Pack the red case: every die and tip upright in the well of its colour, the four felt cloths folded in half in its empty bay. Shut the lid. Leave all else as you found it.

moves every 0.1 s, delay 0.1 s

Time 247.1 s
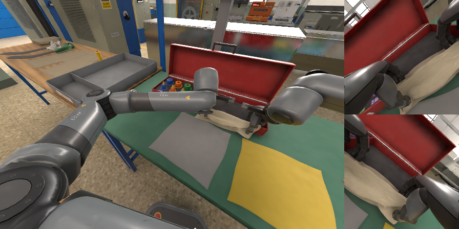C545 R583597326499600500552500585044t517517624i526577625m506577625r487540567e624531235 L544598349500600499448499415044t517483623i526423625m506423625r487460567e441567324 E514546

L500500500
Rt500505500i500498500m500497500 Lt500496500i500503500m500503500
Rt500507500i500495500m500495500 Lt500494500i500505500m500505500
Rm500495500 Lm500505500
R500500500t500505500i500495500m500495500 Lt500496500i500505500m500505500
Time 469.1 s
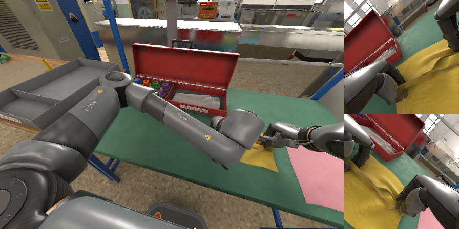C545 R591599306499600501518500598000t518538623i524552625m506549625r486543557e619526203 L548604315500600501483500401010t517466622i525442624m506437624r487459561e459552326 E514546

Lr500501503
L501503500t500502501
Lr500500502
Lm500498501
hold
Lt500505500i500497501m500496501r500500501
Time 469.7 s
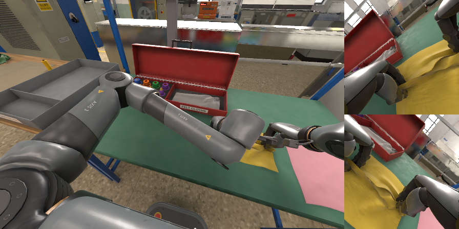C545 R591599306499600501518500598000t518538623i524552625m506549625r486543557e619526203 L548603315499600500483500402011t517467623i525442624m506437624r487460565e459552326 E514546

Lt497520501i501491501m500489501
Lt496530502i501486503m500486503
Lt495535500i501484503m500486502
L500503499t495534498i502483502m500486502
Lt496528494i502483501m500486501
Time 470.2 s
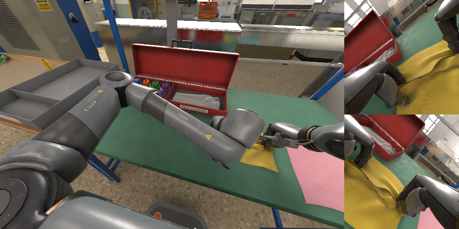C545 R591599306499600501518500598000t518538623i524552625m506549625r486543557e619526203 L549603315500600500483500402049t512495624i525433625m506427625r487460565e460552326 E514546

Lt498515496i502483501m500486501
Lt500504499i502483500m500486500
Lt500498501i502483500m500486500
Lt500496501i502484499m500488499
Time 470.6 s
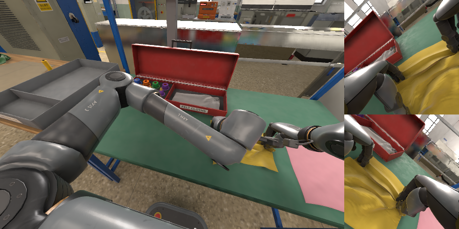C545 R591599306499600501518499598000t518538623i524552625m506549625r486543557e619526203 L549603314500600501482501402082t510514621i527418626m506412625r487460565e460552326 E514546

Lt500497501i501485498
hold
hold
Li500498500
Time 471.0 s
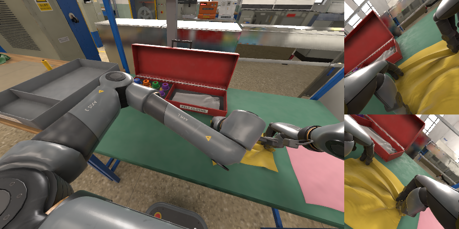C545 R591599306499600501518500598000t518538623i524552625m506549625r486543557e619526203 L549603314500600501483501402088t510511622i528405625m506407624r487460565e460552326 E514546

hold
L499501501
L499499501
L500496501
L500494500
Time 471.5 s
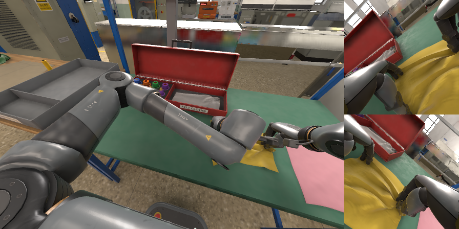C545 R591599306499600500518500598000t518538623i524552625m506549625r486543557e619526203 L548603314499600500483500402090t510511622i528404625m506404624r487460565e460552325 E514546

L500495500
hold
L500499500
Lt507494502i500502500m500503500r500500502
L500497500t507488502i499507500m500508500
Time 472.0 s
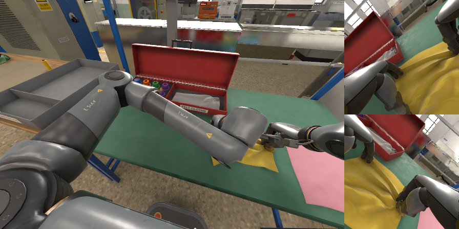C545 R591599306499600501518500598000t518538623i524552625m506549625r486543557e619526203 L548601314499600500483500402090t510511622i528404625m506404624r487460565e459551326 E514546

L501495501t506485501i499511500m500512500r500500501
L501495502t502488500i499511500m500512500
L501497503t500489500i500504500m500505500
L500499504t500495500i500504500m500504500
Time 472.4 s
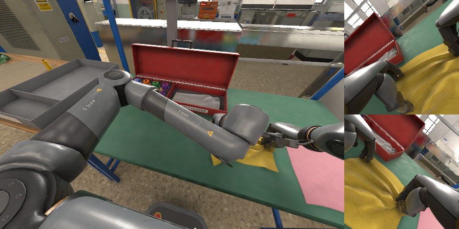C545 R591599306499600501518500598000t518538623i524552625m506549625r486543557e619526203 L549600315499600500483500402062t517495624i527415625m506416624r487460567e459551326 E514546

L500500504t500495500i500503500
L500500503t500501500i500500499m500500501
L501501503t500493500i500503500m500503500r500500499
L501502502t500499500i500501500m500501500r500501500
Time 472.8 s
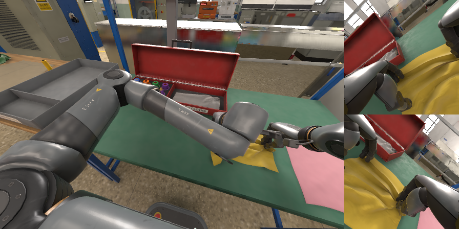C545 R591599306499600501518500598000t518538623i524552625m506549625r486543557e619526203 L549600316499600500483500402056t517490624i527417624m506418625r487460567e459551326 E514546

L500502502t500496500i500503500m500503499r500500499
L500503501t500501500i500501500m500499500r500500501
L500503501i500499500m500499500
L500504500i500499500
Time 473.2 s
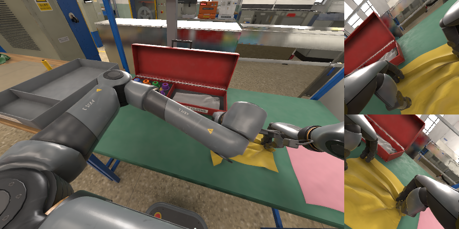C545 R591599306499600501518500598000t518538623i524552625m506549625r486543557e619526203 L549601317499600500483500402051t517487624i527420625m506420624r487460566e459551326 E514546

L500504500
L500504500
L500504500
hold
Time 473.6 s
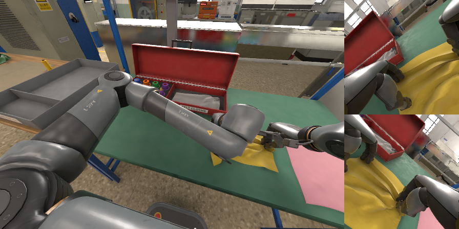C545 R591599306499600501518500598000t518538623i524552625m506549625r486543557e619526203 L549602317499600500483500402052t517488624i527419625m506419624r487460567e459552326 E514546

hold
hold
L500501500
L500502500
L500503500
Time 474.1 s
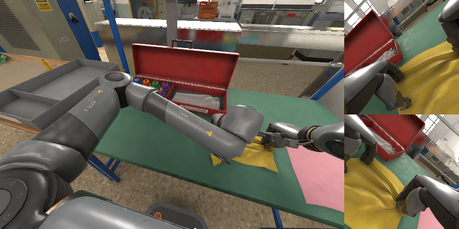C545 R591599306499600501518500598000t518538623i524552625m506549625r486543557e619526203 L549603317499600500483500402052t517488624i527419625m506419624r487460567e459552326 E514546

L500504500
hold
L499504500t500499500
hold
Lm500500501
hold
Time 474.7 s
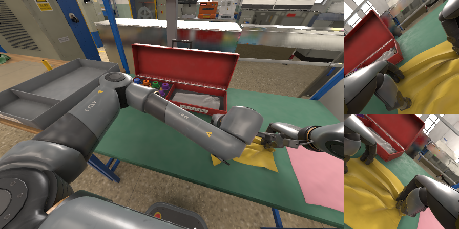C545 R591599306499600501518500598000t518538623i524552625m506549625r486543557e619526203 L549603318500600501483501402052t517488624i527419625m506419624r487460567e459553326 E514546

hold
hold
Lt500499500
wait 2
L500502500
L500500500
L499498499
L499497497m500499501
L499497495
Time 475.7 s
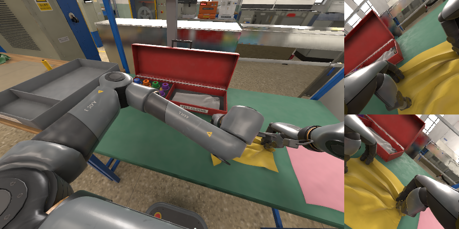C545 R591599306499600500518500598000t518538623i524552625m506549625r486543557e619526203 L549603317499600500483500402052t517487624i527419625m506419625r487460567e459552326 E514546

L499498495m500500499
L499500496m500501499
L499503496
L500504498
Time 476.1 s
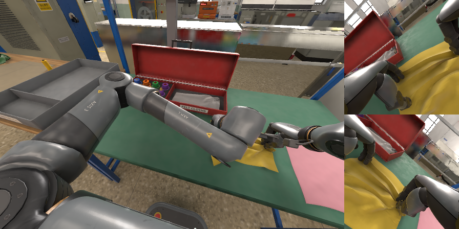C545 R591599306499600501518500598000t518538623i524552625m506549625r486543557e619526203 L549602315499600500483500402052t517487624i527419625m506419625r487460567e459553326 E514546

L500504499
L500503500
hold
R500500500
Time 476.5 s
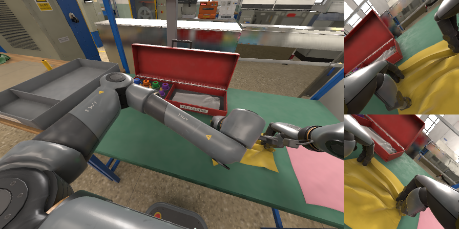C545 R591599306499600501518500598000t518538623i524552625m506549625r486543557e619526203 L549603315499600501483501401052t517487624i527419625m506419624r487460567e460553326 E514546

hold
hold
Lm500499501
L500503499t500501500
hold
L500504500
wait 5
Lt502485500i499510501m500510501
Lt502483500
L500504499i499511500m500511500
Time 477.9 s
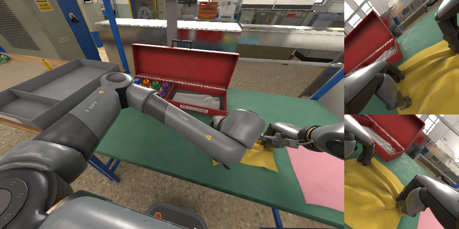C545 R591599306499600501518500598000t518538623i524552625m506549625r486543557e619526203 L549603315500600501483501401039t518479624i526426625m506421626r487460567e460553326 E514546

Li499508499m500512499
Lt501496500
hold
hold
